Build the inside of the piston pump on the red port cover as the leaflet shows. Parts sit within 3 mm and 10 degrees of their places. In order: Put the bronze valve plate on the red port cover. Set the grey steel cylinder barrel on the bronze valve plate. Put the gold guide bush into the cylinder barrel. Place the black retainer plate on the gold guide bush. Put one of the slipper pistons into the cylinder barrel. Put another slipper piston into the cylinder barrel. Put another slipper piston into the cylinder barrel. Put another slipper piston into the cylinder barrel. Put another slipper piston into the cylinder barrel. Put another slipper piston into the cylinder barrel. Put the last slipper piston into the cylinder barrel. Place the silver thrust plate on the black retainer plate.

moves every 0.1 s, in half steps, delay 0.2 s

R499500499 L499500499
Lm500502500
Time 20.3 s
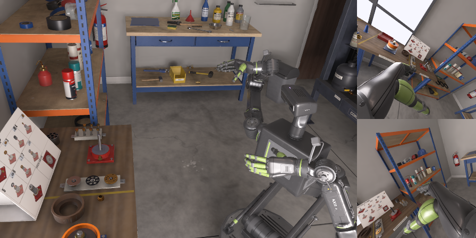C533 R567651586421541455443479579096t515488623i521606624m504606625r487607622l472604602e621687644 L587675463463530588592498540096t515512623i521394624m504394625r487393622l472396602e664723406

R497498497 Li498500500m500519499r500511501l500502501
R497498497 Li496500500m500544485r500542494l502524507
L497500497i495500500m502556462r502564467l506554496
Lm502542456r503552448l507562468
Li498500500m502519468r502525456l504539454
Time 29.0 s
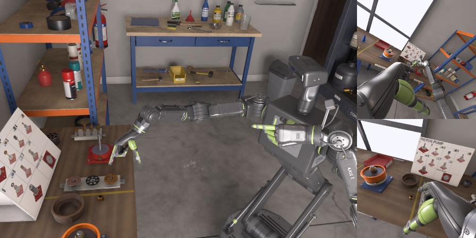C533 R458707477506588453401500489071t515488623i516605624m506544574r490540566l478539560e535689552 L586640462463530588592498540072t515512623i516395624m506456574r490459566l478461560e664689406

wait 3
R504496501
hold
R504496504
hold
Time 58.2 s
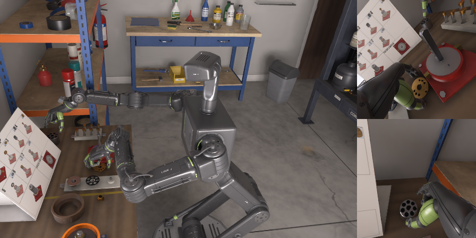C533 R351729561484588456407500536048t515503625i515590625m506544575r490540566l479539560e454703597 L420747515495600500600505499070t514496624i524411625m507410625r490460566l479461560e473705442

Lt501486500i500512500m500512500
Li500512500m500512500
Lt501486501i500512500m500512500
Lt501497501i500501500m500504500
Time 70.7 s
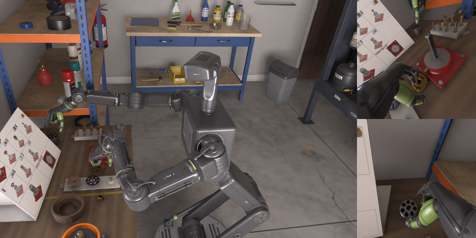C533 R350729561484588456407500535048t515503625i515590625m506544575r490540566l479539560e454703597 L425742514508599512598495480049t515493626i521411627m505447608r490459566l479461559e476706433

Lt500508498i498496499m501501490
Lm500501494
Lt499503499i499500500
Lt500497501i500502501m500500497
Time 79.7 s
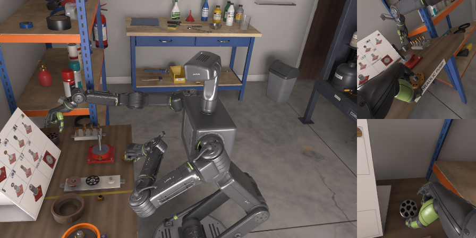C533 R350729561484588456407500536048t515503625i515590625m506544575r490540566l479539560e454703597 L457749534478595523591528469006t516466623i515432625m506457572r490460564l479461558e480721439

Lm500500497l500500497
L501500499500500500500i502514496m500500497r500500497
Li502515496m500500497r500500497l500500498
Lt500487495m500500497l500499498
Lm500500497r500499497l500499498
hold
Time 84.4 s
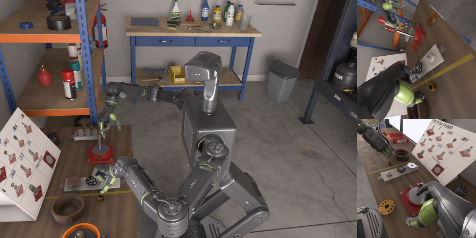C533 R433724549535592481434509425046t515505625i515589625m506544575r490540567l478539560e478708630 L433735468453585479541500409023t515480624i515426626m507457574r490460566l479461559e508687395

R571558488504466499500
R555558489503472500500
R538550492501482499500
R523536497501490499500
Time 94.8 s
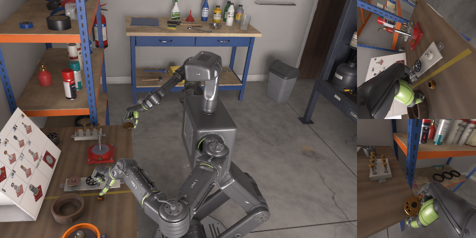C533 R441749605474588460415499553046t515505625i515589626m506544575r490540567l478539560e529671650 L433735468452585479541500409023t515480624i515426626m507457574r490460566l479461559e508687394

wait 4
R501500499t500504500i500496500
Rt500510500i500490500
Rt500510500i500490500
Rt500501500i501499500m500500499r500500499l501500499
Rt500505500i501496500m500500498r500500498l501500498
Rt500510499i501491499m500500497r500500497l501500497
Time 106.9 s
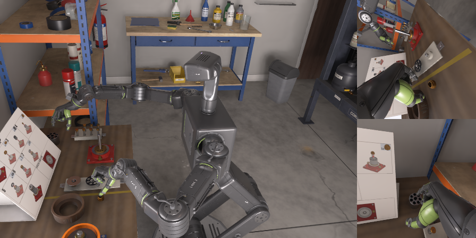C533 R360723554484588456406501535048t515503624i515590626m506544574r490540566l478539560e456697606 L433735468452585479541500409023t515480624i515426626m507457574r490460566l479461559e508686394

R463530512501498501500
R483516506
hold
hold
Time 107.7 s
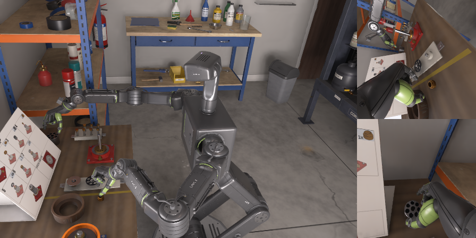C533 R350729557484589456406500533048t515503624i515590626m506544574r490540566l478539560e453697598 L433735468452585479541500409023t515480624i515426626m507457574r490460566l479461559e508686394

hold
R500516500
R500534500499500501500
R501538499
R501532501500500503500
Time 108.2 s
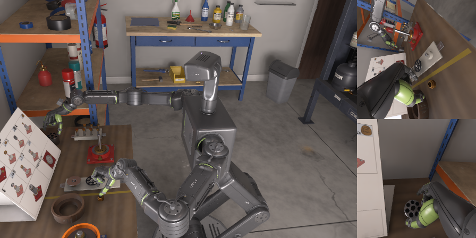C533 R350733557484588456406500533048t515503624i515590626m506544574r490540566l478539560e453699597 L433735468452585479541500409023t515480624i515426626m507457574r490460566l479461559e508686394

R501522501
R501514501
R503504500
R503502500
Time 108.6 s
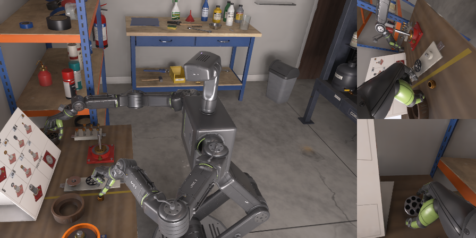C533 R349739557483588456406499533048t515503624i515590626m506544574r490540566l478539560e453702597 L433735468452585479541500409023t515480624i515426626m507457574r490460566l479461559e508686394

hold
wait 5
R503496500
R503494500t500506500i500496500
Rt500512500i500490500
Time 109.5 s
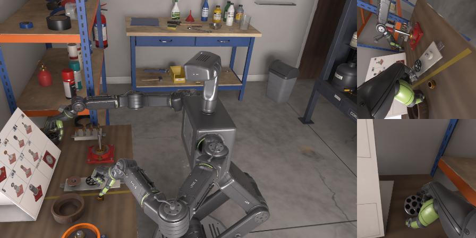C533 R349740557483588456406499533048t515503624i515590626m506544574r490540566l478539560e453702597 L433735468452585479541500409023t515480624i515426626m507457574r490460566l479461559e508686394

hold
Rt500510500i500490500
Rt500505500i501497500
Rt501518498i502484498m500500497r500500498l501500498
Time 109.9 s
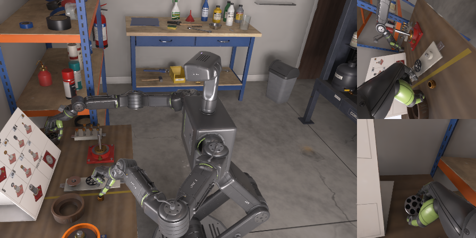C533 R349739557483588456406499533037t515511625i515582626m506544574r490540566l478539560e453702597 L433735468452585479541500409023t515480624i515426626m507457574r490460566l479461559e508686394

Rt502531494i503472494r500500497
Rt502534492i503469492m500500497l501500497
Rt503537491i504466491m500500497r500500497
Rm500500497r500500497l501500497
Rm500500497
Rm500500497r500500497l500500498
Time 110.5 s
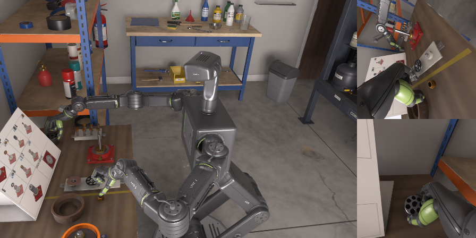C533 R349739557483588456406499533034t515513625i516581626m506544570r490540562l479539557e453702597 L433735468452585479541500409023t515480624i515426626m507457574r490460566l479461559e508686394

R504496499500500500500m500500497l500500498
R504494499
R504484499t503535491m500500497r500501498l500501498
R504474499500504500500
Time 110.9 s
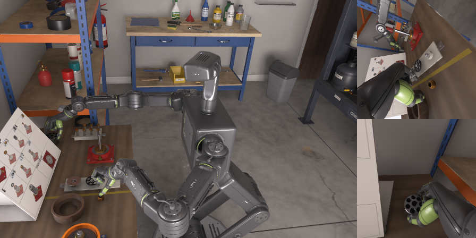C533 R349739557484588456406499534034t515513625i517581626m506544566r490540559l479539554e453702597 L433735468452585479541500409023t515480624i515426626m507457574r490460566l479461559e508686394

R503472500499514501500
R504480501500524503500t506535491i502465491m500501498r499501499l500501499
R506486500501532501500e499492496
R507488498500536500500e493492487
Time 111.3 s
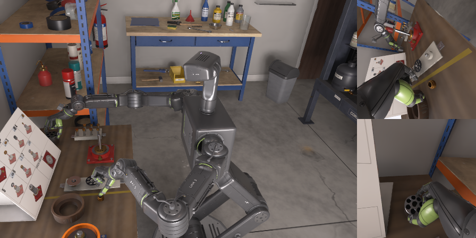C533 R349737557481588457408500540034t514513625i517581626m506544564r490541558l479540552e453701598 L432735468452585479541500409023t515480624i515426626m507457574r490460566l479461559e508686394

R506488497499538501500r500501499l500501499e490496479
R506492497501538501500e494498475
R506492497501536501500e490498468
R507492496500536500500e488494463
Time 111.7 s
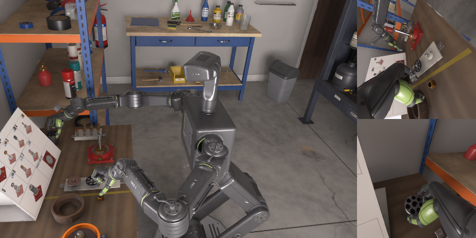C533 R350736557470588464423499564035t515513625i516581626m506545562r490542557l478542551e452701595 L433735468452585479541500409023t515480624i515426626m507457574r490460566l479461559e508686394

R507492498500538500500i503466491r500501499e488492458
R506492497500536500500e489492453
R506496497500530500500e491492458
R506500500501522501500
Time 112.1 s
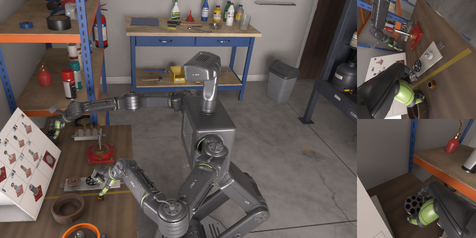C533 R350736557461588474444499583035t515513625i516581626m506545562r490543556l478542551e450699587 L432735468452585479541500409023t515480624i515426626m507457574r490460566l479461559e508686394

R504502501501514501500t505534491i503467492
R504508501500506500500
R506508500
R504502501
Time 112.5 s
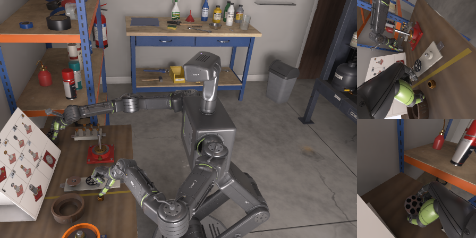C533 R350738557457588480457499590035t516513625i515581626m506545562r490543555l478542551e449700582 L433735468452585479541500409023t515480624i515426626m507457574r490460566l479461559e508686394

hold
hold
Rt502533492i503468492
hold
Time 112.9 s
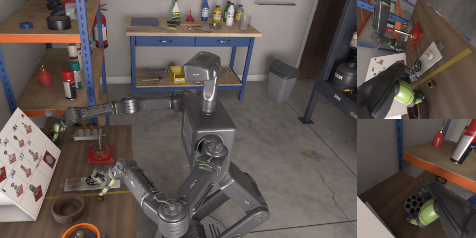C533 R350739557458588480457499590035t517513625i515581625m506545562r490543555l478542551e449700582 L433735468452585479541500409023t515480624i515426626m507457574r490460566l479461559e508686394

hold
hold
Rt502532492i505470493
R506492500t502531493
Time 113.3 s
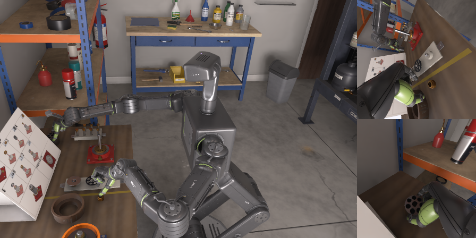C533 R350739557458588480457499590035t517513625i513581625m506545562r490543555l478542551e449700582 L433735468452585479541500409023t515480624i515426626m507457574r490460566l479461559e508686394

Rt501531493i505470494
hold
hold
Rt503532492i504468492
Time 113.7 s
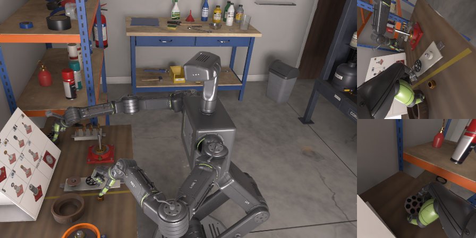C533 R350739557458588480457499590035t515513624i514582625m506545562r490543555l478542551e449700582 L433735468452585479541500409023t515480624i515426626m507457574r490460566l479461559e508686394

hold
Rt504533492i504467492
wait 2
R503496500t502517498i502483498
Rt499500500i499500500
Rt500498500i500502500
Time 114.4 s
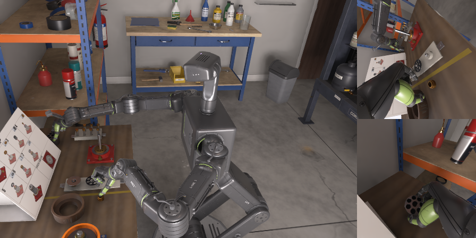C533 R350739557458588480457499590035t515513624i515582626m506545562r490543555l478542551e449700582 L433735468452585479541500409023t515480624i515426626m507457574r490460566l479461559e508686394

Rt500496500i500504500
Rt501488499i501509500m500499503r500499502l500499501
Ri501511500m500499506r500498506l501497503
Rt500494500i500505500r500499504l500499504
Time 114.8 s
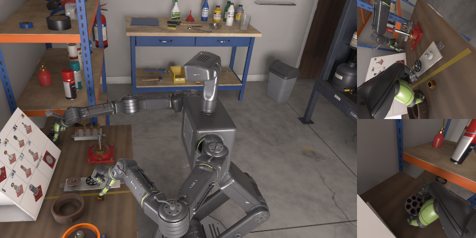C533 R350739557457588480457499590043t514508624i515587626m506545563r490543556l478542551e449700582 L433735468452585479541500409023t515480624i515426626m507457574r490460566l479461559e508686394

Ri500499499m500500506r500497504l500499503
R503486503t500502501i500497500m500500506r500499505l501499506
R503462503500498500500m500500505
R501456501500490500500m500500503
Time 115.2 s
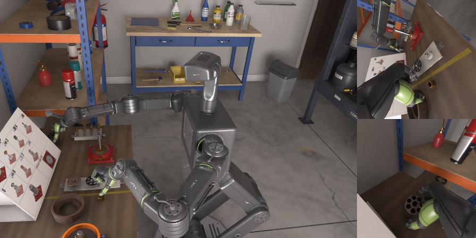C533 R350738557457588480457499590050t514502624i515591625m506544571r490539562l478540556e449700582 L433735468452585479541500409023t515480624i515426626m507457574r490460566l479461559e508686394

R501472501500478500500m500500502r500500502
R500484503500470500500r500500501
R500490506499468499500
R500492506497468500500
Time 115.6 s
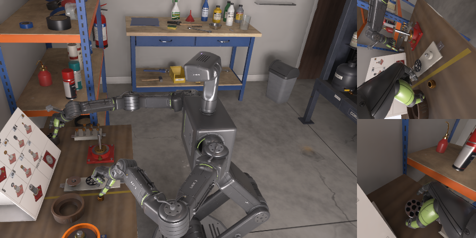C533 R350731557461588475444499583049t515503625i515591626m506544574r490540566l479539559e450698588 L433735468452585479541500409023t515480624i515426626m507457574r490460566l479461559e508686394

R500492503499466501500
R500492503500466500500
R500492503500468500500e505492521
R500492503499468499500
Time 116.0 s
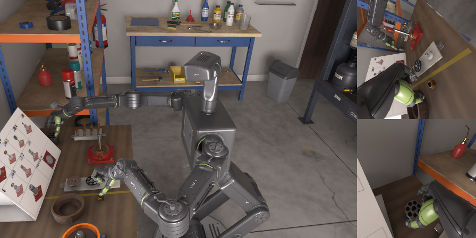C533 R350730557469588465425499566049t515503625i515591626m506544574r490540566l479539559e452699595 L433735468452585479541500409023t515480624i515426626m507457574r490460566l479461559e508686394

R499490501499466499500
R497492503500468500500
R499492501499470501500
R501492501499474501500
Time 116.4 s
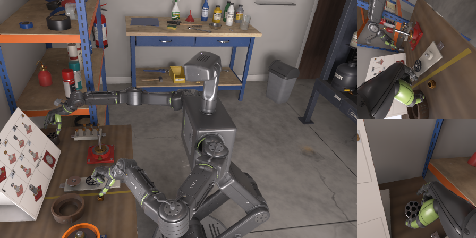C533 R350729557479588458411500545049t515503625i515591626m506544574r490540566l479539559e452697597 L433735468452585479541500409023t515480624i515426626m507457574r490460566l479461559e508686394

R501494501500480500500
R503496500500488500500
R501496499500494500500
hold
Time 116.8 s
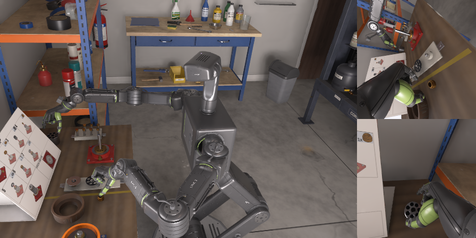C533 R349728557485588455405500531049t515503625i515591626m506544574r490540566l479539559e452697598 L433735468452585479541500409023t515480624i515426626m507457574r490460566l479461559e508686394

hold
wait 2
R504498501
R504500501
R503500500
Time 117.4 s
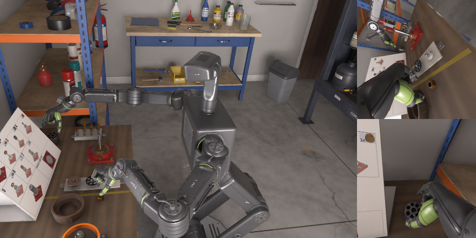C533 R349728557486588455405500530049t515503625i515591626m506544574r490540566l479539559e452697597 L433735468452585479541500409023t515480624i515426626m507457574r490460566l479461559e508686394

hold
hold
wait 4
R503518500
R504536501
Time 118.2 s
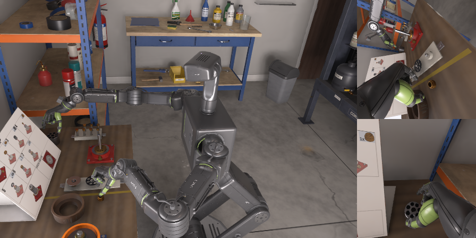C533 R349728557486588455405500530049t515503625i515591626m506544574r490540566l479539559e452697597 L433735468452585479541500409023t515480624i515426626m507457574r490460566l479461559e508686394

R504540501501500501500
R504534501
R504524501
R504514501
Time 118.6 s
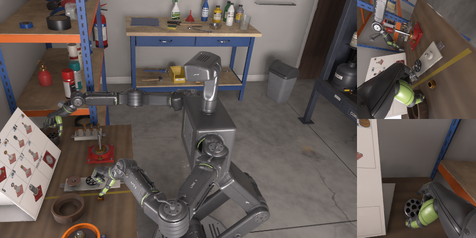C533 R350736557485588455405499530049t515503625i515591626m506544574r490540566l479539559e453701597 L433735468452585479541500409023t515480624i515426626m507457574r490460566l479461559e508686394

R501506501
hold
R503498500
hold
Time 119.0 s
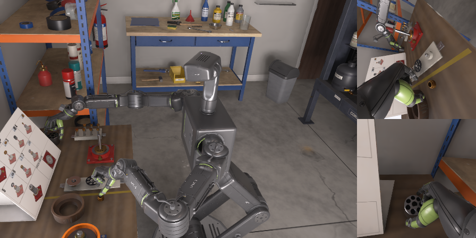C533 R350739558485588456405499530049t515503625i515591626m506544574r490540566l479539559e453702597 L433735468452585479541500409023t515480624i515426626m507457574r490460566l479461559e508686394

R503498500
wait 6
Rt500510500i500489500
hold
Ri500490500
Ri500501500
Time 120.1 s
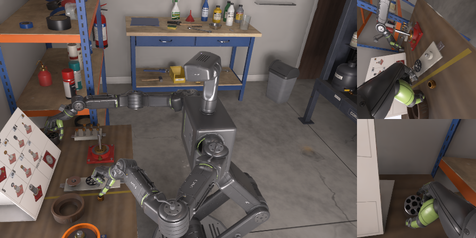C533 R350739557485588456405499530042t515507625i515585626m506544574r490540566l479539559e453702597 L433735468452585479541500409023t515480624i515426626m507457574r490460566l479461559e508686394

Rt501509499i501489499m500500499r500501499l500500499
Rt501522497i502475496m500500497r500500497l500500498
Rt503532493i504465491l501500497
Rm500500497r500500497
Rt503535492i504464490m500500497r500500497l501501497
Rm500500497r500500497
Rm500500497r500500497l500500498
Rm500500497r500500497l500500498
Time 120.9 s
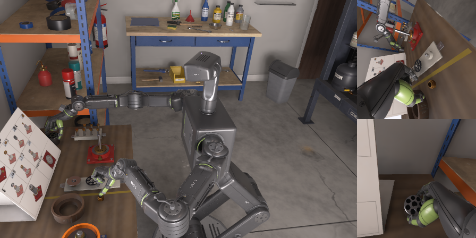C533 R350739558485588456405499530035t515512625i515580625m506544570r490540561l479539555e453702597 L433735468452585479541500409023t515480624i515426626m507457574r490460566l479461559e508686394

hold
R503488500t502535491m500500497r500501498l500501498
R503474500
R510452498i505465490m500500497
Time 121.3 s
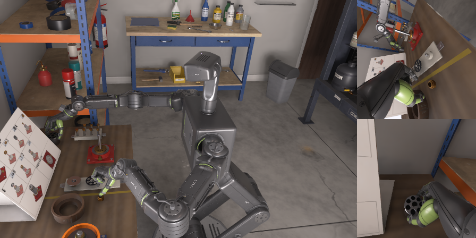C533 R350739557485588456405499530035t515512625i514580625m506544566r491540558l479540553e453702597 L433735468452585479541500409023t515480624i515426626m507457574r490460566l479461559e508686394

R524432495t504534492m500501498r499501499l500501499
R549426495i504466491e512478545
R573430493500504500500e526484562
R588436490500504500500t505533493r500501499l500501499e529486562
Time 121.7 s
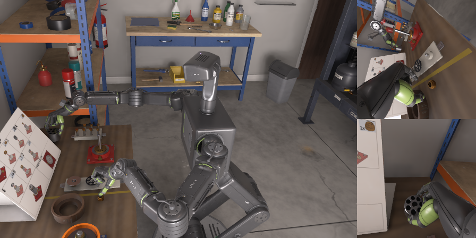C533 R355728557485588456405499530035t513512624i516580626m506545563r490541557l479541552e455699604 L432735468452585479541500409023t515480624i515426626m507457574r490460566l479461559e508686394

R593440487500502500500t505532493i504467491
R593440487500502500500t504531494i504468492r500502499
R593440487500504500500t504530494i504469493
R593442487
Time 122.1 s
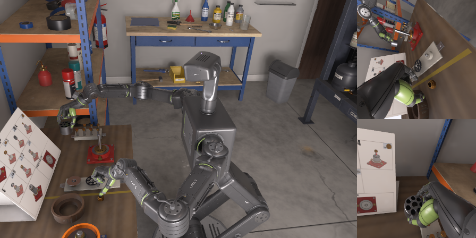C533 R375717555484589457406499533035t514512624i515580625m506545563r490542556l478542551e462696617 L433735468452585479541500409023t515480624i515426626m507457574r490460566l479461559e508686394

R593446487499502499500
R597456486499502499500e522480529
R602466487501502499500
R603476486501502499500
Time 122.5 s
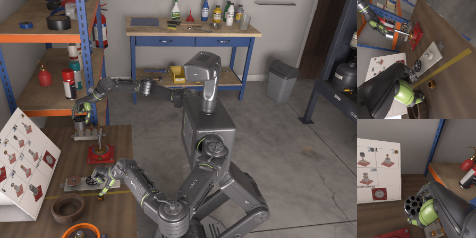C533 R395707552482588457407498535035t514512624i515580626m506545563r490543556l478542551e468693625 L433735468452585479541500409023t515480624i515426626m507457574r490460566l479461559e508686394

R600486486499502499500
R586494489499502499500
R565496491
R540496494
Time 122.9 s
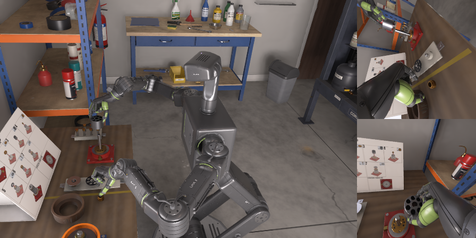C533 R417705550482589458407499537035t515512624i515580626m506545563r490543556l478542551e472692629 L433735468452585479541500409023t515480624i515426626m507457574r490460566l479461559e508686394

R517494497
hold
hold
hold
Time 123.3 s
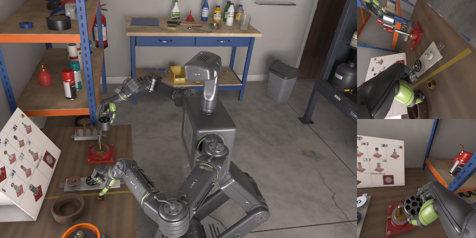C533 R421705549482589458407499537035t515512624i515580626m506545563r490543556l478542551e472692629 L432735468452585479541500409023t515480624i515426626m507457574r490460566l479461559e508686394

R503494500500502500500
R503492497
R503492497500500500500
hold
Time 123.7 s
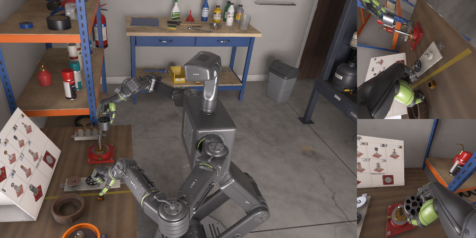C533 R421705549482589458408499538035t515512624i515580626m506545563r490543556l478542551e472691629 L433735468452585479541500409023t515480624i515426626m507457574r490460566l479461559e508686394

hold
hold
hold
Rt505531494i503469492
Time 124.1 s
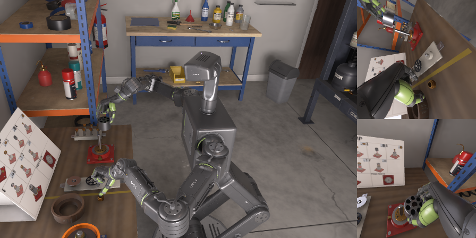C533 R421705549482589458407499538035t515512624i515580626m506545563r490543556l478542551e471691629 L433735468452585479541500409023t515480624i515426626m507457574r490460566l479461559e508686394

hold
hold
R491494477
R481496454501502499500
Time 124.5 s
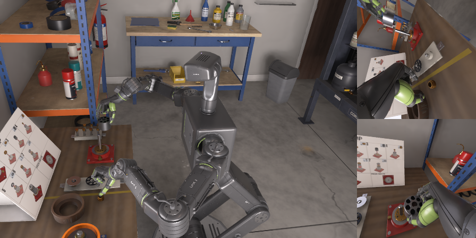C533 R421705549482589458407499538035t516511625i515580626m506545563r490543556l478542551e471691629 L433735468452585479541500409023t515480624i515426626m507457574r490460566l479461559e508686394

R479500447e455496448
R484504456
R494506477
R503510494
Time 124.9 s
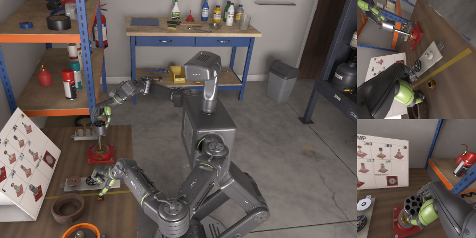C533 R417706539483589459408500539035t516511625i515580625m506545563r490543556l478542551e463692619 L432735468452585479541500409023t515480624i515426626m507457574r490460566l479461559e508686394

R503510503t502531493
R503510503
R503518500
R503528500t502533493i504467491
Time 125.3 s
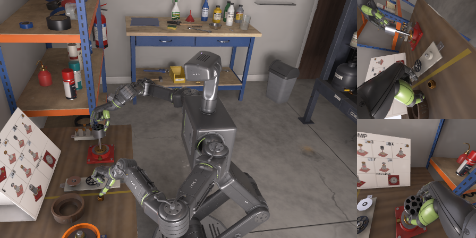C533 R417709538482589459408500539035t516512624i515580625m506545563r490543556l478542551e463694619 L433735468452585479541500409023t515480624i515426626m507457574r490460566l479461559e508686394

R503532500
R503534500
R503534500
R503534500
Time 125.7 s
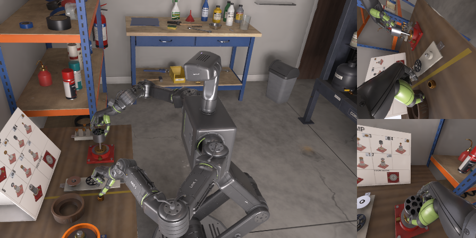C533 R416717538483589458408500539035t514512624i515580626m506545563r490543556l478542551e465698620 L433735468452585479541500409023t515480624i515426626m507457574r490460566l479461559e508686394

R503534500
R503534500
R503524500t504532494i503468492
R504516501e503502503
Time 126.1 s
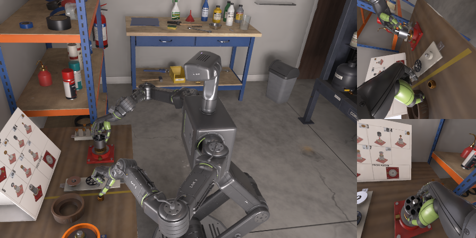C533 R416726538483589458408500539035t514512624i515580626m506545563r490543556l478542551e467702621 L433735468452585479541500409023t515480624i515426626m507457574r490460566l479461559e508686394

R503506500e500500500
R503500500e500502500
Re500500500
hold
